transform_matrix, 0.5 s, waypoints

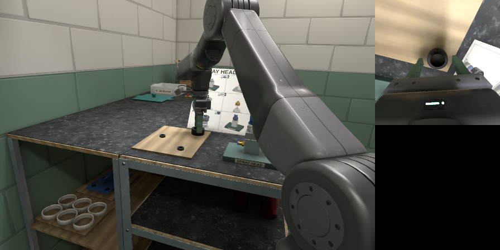R 751 36 950, 0 0 -100, 100 -10 0, 74. Base. Camera -134 236 1237, 94 -16 -30, -16 -99 3
matrix: 0.095 0.995 0.002 0.751 0.995 -0.095 -0.003 0.036 -0.003 0.002 -1.000 0.950; gripper: 0.074
base: 0.000 0.000 0.000

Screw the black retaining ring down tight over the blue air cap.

matrix: 0.109 0.994 0.003 0.751 0.994 -0.109 -0.002 0.036 -0.001 0.003 -1.000 0.940; gripper: 0.044
